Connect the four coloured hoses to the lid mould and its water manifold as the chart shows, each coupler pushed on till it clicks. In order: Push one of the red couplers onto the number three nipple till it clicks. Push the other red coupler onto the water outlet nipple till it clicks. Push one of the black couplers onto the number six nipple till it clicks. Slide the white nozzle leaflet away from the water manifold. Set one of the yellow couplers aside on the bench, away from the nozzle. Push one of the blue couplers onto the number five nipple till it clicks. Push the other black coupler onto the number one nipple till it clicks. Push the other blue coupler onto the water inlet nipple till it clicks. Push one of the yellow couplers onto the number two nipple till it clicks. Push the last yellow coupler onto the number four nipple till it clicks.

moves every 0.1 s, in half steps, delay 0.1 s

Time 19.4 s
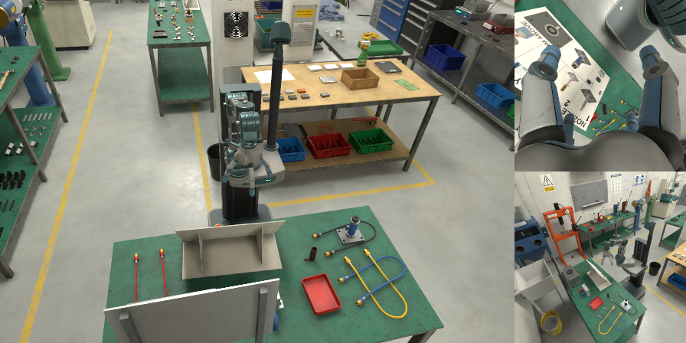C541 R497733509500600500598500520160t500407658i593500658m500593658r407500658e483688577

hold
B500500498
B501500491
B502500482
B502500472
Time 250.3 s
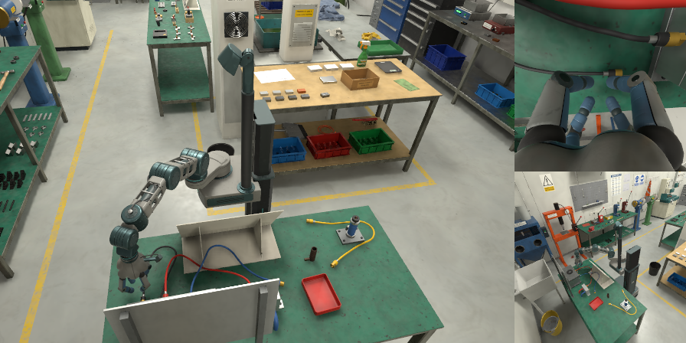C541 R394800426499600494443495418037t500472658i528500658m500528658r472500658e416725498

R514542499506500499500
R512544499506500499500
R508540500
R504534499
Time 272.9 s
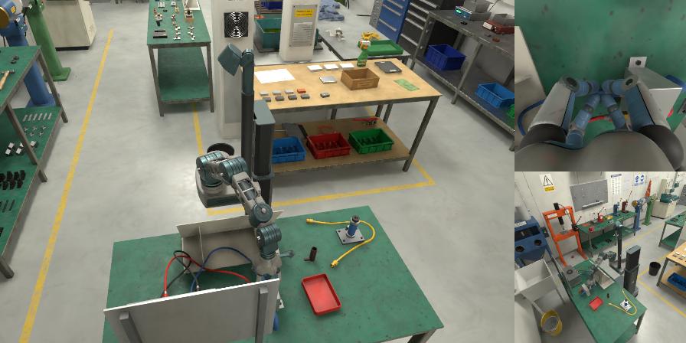C541 R517803434501600493446494416013t500484656i518500657m500516657r486500655e483718500

R500498500
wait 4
Rt500511494i480500488m500480488r516500491
Rt500501498i492500495m500493495r504500497
Rt500491500i506500499m500507499r491500501
Rt500489501i510500500m500511500r487500502
Rt500488502i511500501m500512501r486500503
R500500500t500494501i510500501m500511501r489500502
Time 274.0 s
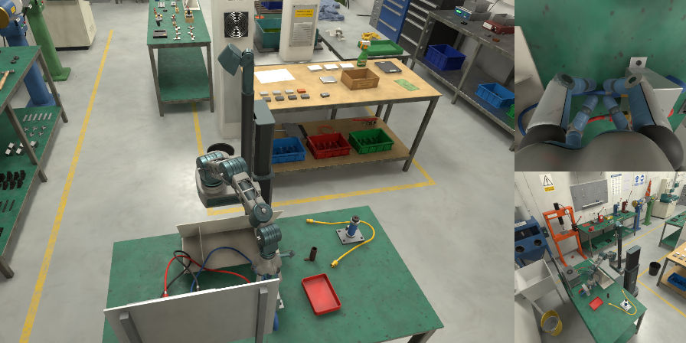C541 R517803434501600493446494416028t500476657i523500656m500522656r478500656e483718500

Ri507500501m500508501r496500501
Rt500501500i501500500m500502500
R499498504i498500500m500498500r502500500
R497496511502500500500
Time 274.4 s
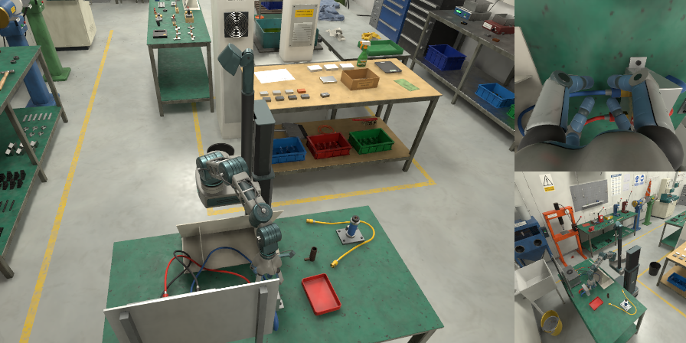C541 R517803434501600492446494416040t500472657i530500657m500531657r471500658e483718500

R496488519m500497500
R493480522
R496466526500502500500
R497452530500506500500
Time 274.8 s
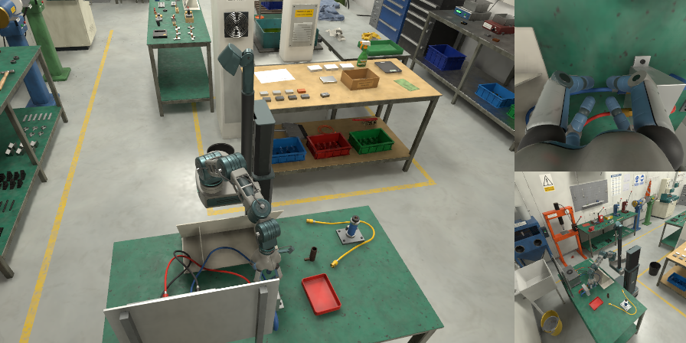C541 R516800438501600493445495416036t500473657i528500657m500528657r473500658e481715502

R501442529502514500500
R506438523502522500500
R513440519501532498500
R517444519503540497500
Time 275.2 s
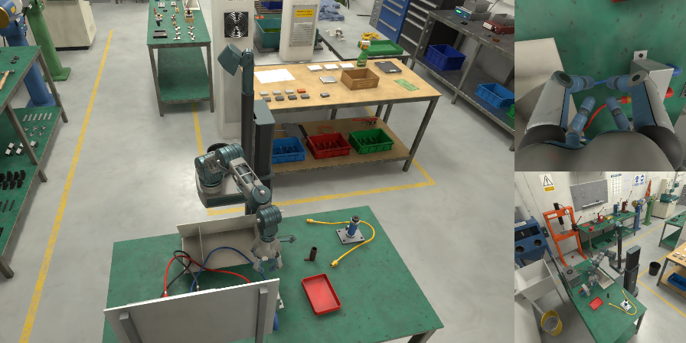C541 R517788444501600493435496424036t500473657i528500657m500527657r473500658e479708508

R522450521503546497500
R528458522503548497500
R533466525501548498500
R533474527501550498500
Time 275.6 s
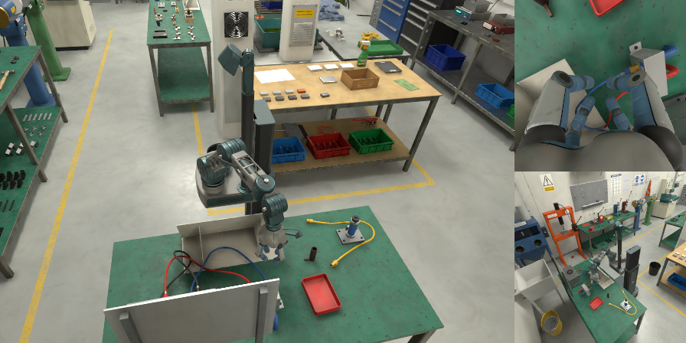C541 R522778448502600494414499450036t500473657i528500657m500527657r473500658e481704511

R536484528503548495500
R538494530503548495500
R533502527501542498500
R528506522501534498500
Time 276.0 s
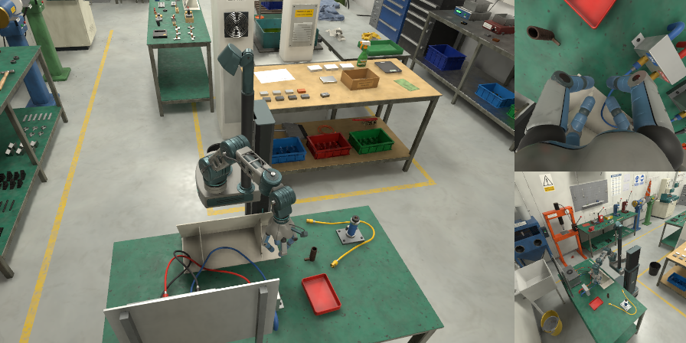C541 R530775454503600495401502483036t500473657i528500657m500527657r473500658e484703514

R520508516501526498500
R513508511501518498500
hold
R502500501500502500500
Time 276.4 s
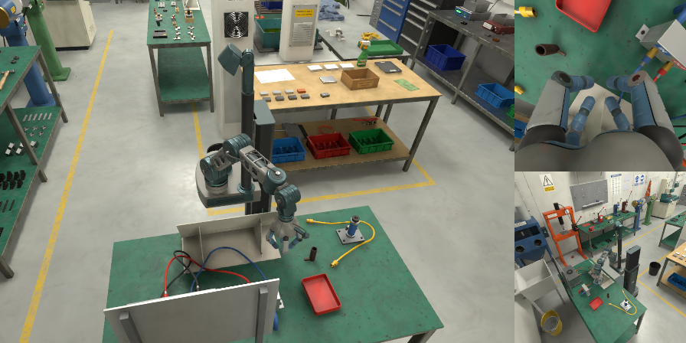C541 R534777457503600495400503500036t500473657i528500657m500527657r473500658e487702516

R500500500
hold
hold
B496500500
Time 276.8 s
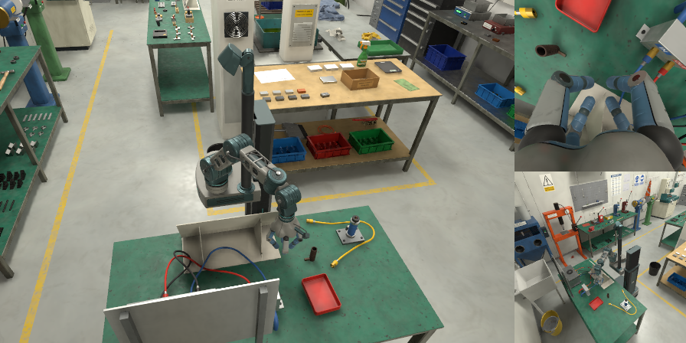C541 R534777457503600495400503501036t500473657i528500657m500527657r473500658e487702516

B487500500
B475500500
B463500501
B453500501
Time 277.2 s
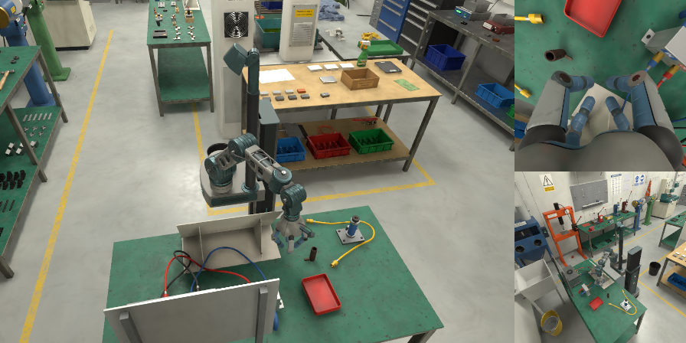C541 R541777459503600495400503501036t500473657i528500657m500527657r473500658e492702517

B445500500
B440500500
B438500500
B439500501
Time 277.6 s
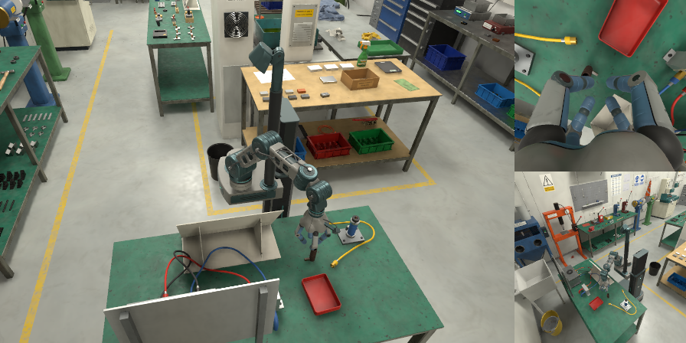C541 R566777464503600495400503500036t500473657i528500657m500527657r473500658e515702522

B442500500
B448500500
B456500500
B467500500
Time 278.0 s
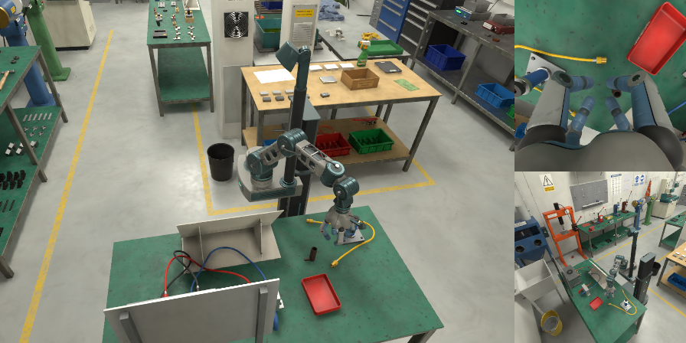C541 R590777470503600495400503500036t500473657i528500657m500527657r473500658e540702528

B479500500
hold
hold
hold
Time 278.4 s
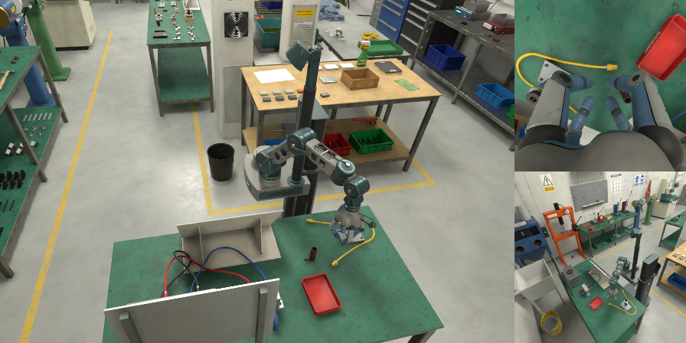C541 R598777471503600495400503500036t500473657i528500657m500527657r473500658e550702530

hold
hold
R498506500
R498516500
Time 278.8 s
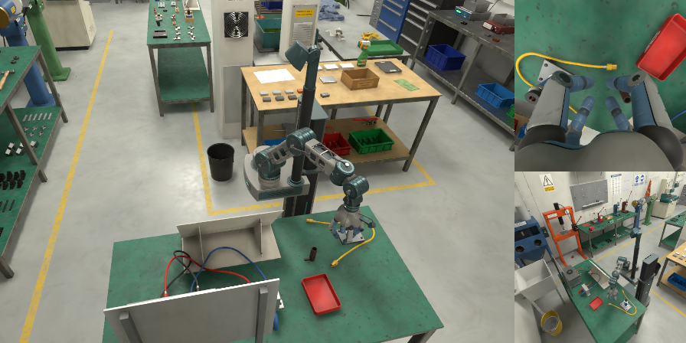C541 R597777471503600495400503500036t500473657i528500657m500527657r473500658e550702530

R500530500
R500544498
R498558499
R500564500498502500500
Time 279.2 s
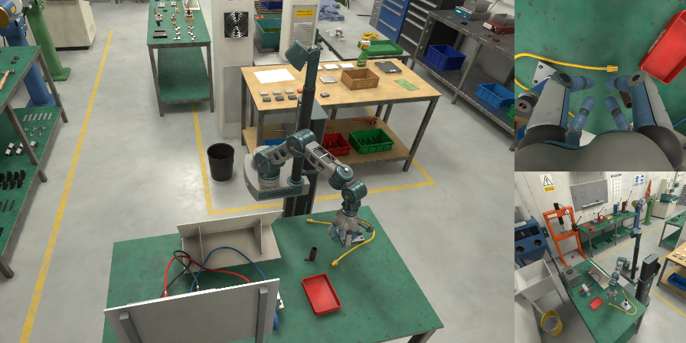C541 R597785471503600495400503500036t500473657i528500657m500527657r473500658e550703529

R500558500
R500550500
R498534500
R498522500
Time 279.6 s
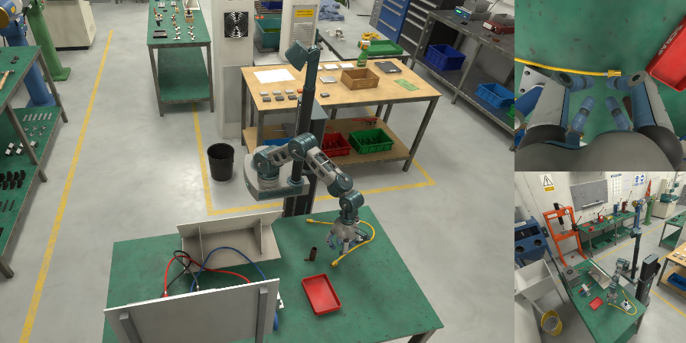C541 R597797471502600495400502501036t500473657i528500657m500527657r473500658e552706526

R500510500
hold
hold
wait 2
R501506498
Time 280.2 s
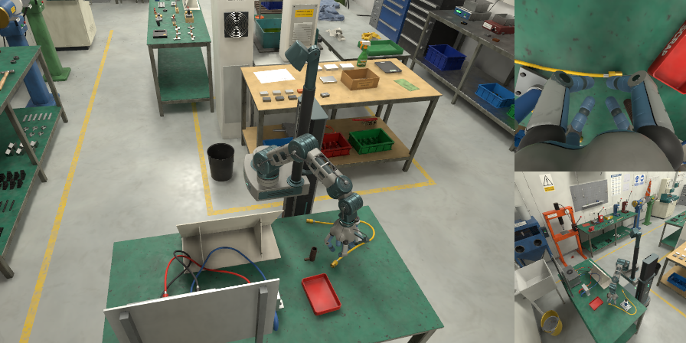C541 R597799471502600495400503501036t500473657i528500657m500527657r473500658e552707526

R503516497502500501500
R507532494505500503500
R510542489505500505500
R508542490
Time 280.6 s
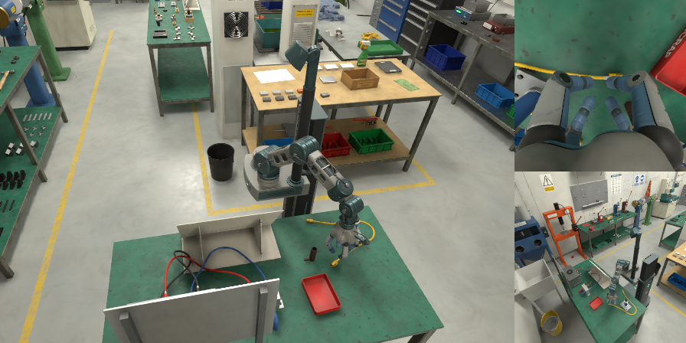C541 R597802470501600496400501501036t500473657i528500657m500527657r473500658e554710524

R507538494503500503500
R501532498
R502528500
R500520502
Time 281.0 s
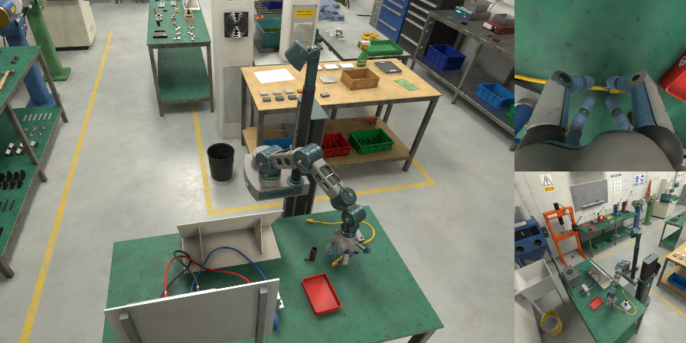C541 R599811468499600499400499501036t500473657i528500657m500527657r473500658e558716520

R500510502
R498504500
hold
hold
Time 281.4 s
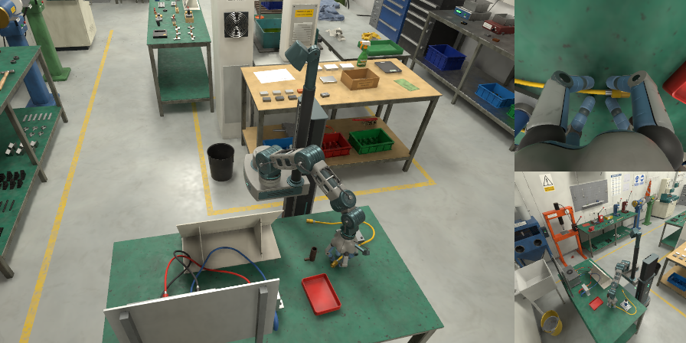C541 R599813468499600499400499501036t500473657i528500657m500527657r473500658e559717520

R500502500r499500500
Rt500506500i495500500m500495500r506500500
Rt500512500i489500500m500488500r511500500
Ri489500500r511500500
Rt500505498i492500497m500492497r508500497
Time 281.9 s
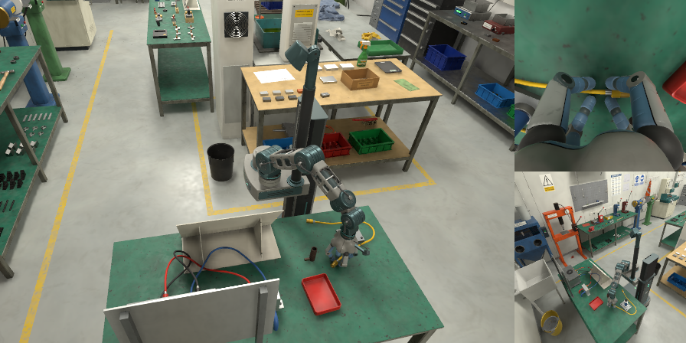C541 R599813468499600499400499501028t500478658i525500658m500524658r477500658e559717520

Rt500510495i484500492m500484492r516500492
R498504500t500515492i477500487m500477487r523500487
Ri478500489r521500489
Rm500479489
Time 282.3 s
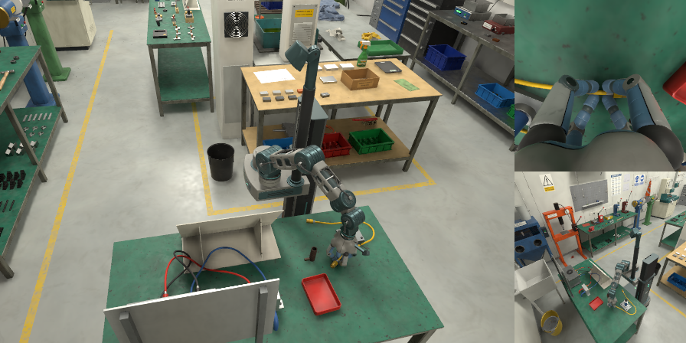C541 R599814468499600499400499501015t500484656i518500656m500518657r484500656e559717520

hold
hold
hold
hold
Rt500512494
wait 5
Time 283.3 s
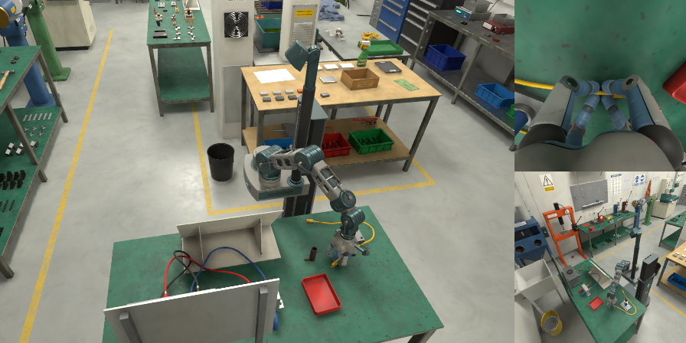C541 R599814468499600499400499501013t500485656i517500657m500517657r485500656e559717520

R500494500
R500486500
R502474500500498498500
R504460501498496499500
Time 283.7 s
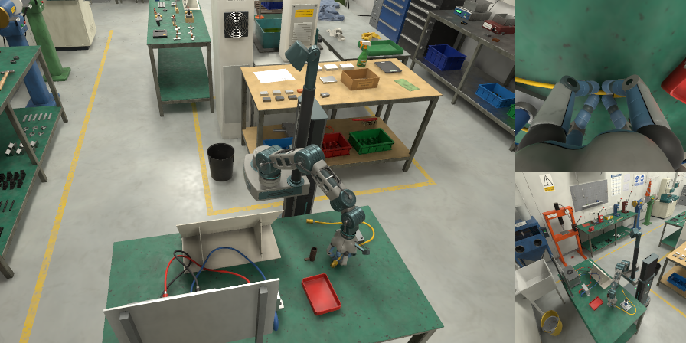C541 R599812468499600499400499501013t500485656i517500657m500517657r485500656e558716520

R513440503495494497500
R524422506492488494500
R535408510487480491500
R544402512483476490500
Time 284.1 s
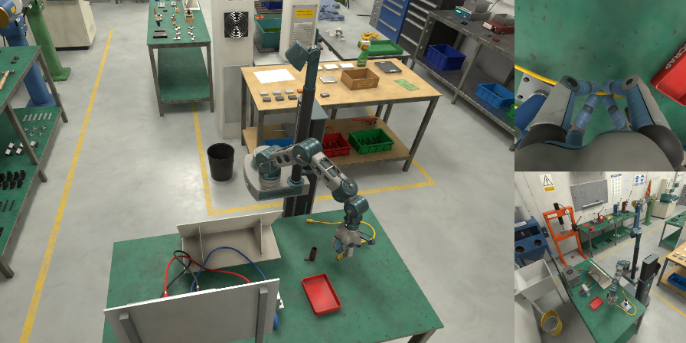C541 R603798469503600494400503494013t500485656i517500657m500517657r485500656e557711524

R551396514481472488500
R552396518481468488500
R548400519478466487500
R544406522478466487500
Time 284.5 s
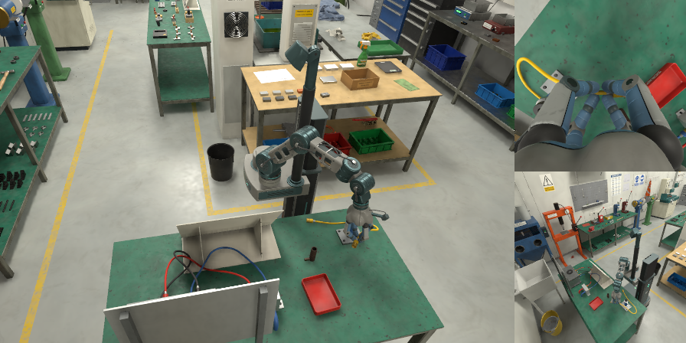C541 R613776472514597482404509472013t500485656i517500657m500517657r485500656e554702533

R537412526481464488500
R534416529481464488500
R532418529479464489500
R530420530477464489500
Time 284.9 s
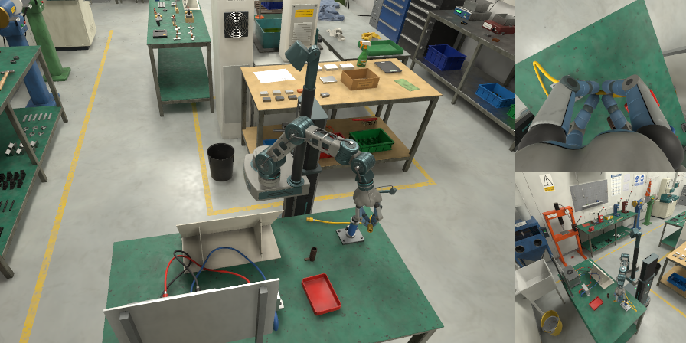C541 R622757477529592473416510446013t500485656i517500657m500517657r485500656e549696541

R530420530477464491500
R530420530475466492500
R530420530473466490500
R526420531473468490500
